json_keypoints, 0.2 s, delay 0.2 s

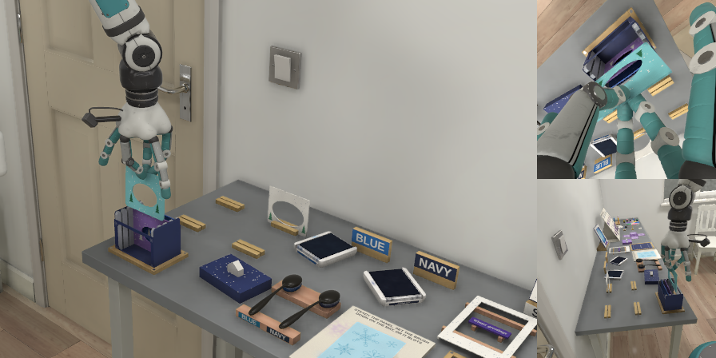R 451 -45 190, 6 8 -100, 98 19 8, 0, tips 0 -8 146, 91 -30 145, 5 5 150, -7 6 147, -89 -29 145. Camera -200 -1191 772, 59 70 -41, 78 -63 4
{"arm": {"points": [443.7, -54.4, 309.1, 441.3, -47.3, 188.9, 461.0, -43.4, 190.4], "thumb": [0.0, -7.9, 146.0], "index": [91.3, -29.9, 144.6], "middle": [5.2, 5.1, 149.7], "ring": [-6.6, 6.2, 147.0], "little": [-88.9, -28.8, 144.6]}}

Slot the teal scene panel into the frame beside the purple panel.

{"arm": {"points": [444.3, -56.0, 299.7, 442.1, -47.0, 179.6, 461.7, -43.2, 181.2], "thumb": [0.0, -0.7, 141.8], "index": [91.1, -29.9, 144.7], "middle": [-3.9, -6.2, 141.7], "ring": [0.5, -0.7, 141.2], "little": [-89.0, -29.0, 144.6]}}
